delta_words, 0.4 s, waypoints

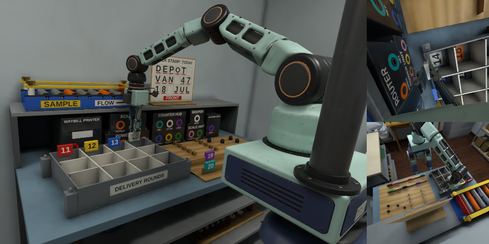R -181 283 941, 0 100 0, 67 0 -74, 11. Base. Camera 1171, 2 23 97, 100 -9 0

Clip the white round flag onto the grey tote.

R down 21 tipaway 0 close 10 B500501500
